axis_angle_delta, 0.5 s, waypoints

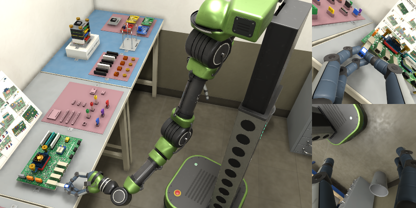R 293 -377 680, -26 18 -95, 83 -46 -31, 126, tips 0 -75 146, 12 74 147, -12 74 147. L 418 683 894, 81 53 -26, 58 -66 48, 0, tips 0 7 143, 12 -13 147, -12 5 141. Base. Camera -213 1034 2000, 37 -61 -70, -84 -54 2

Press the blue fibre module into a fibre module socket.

right index: 0.0 0.0 0.0; middle: 0.0 0.0 0.0
left position: 0.8 0.3 0.0; thumb: 0.0 -2.8 -1.7; index: 0.0 3.9 -2.6; middle: 0.0 1.5 -1.0
base: 0.0 0.0 0.0
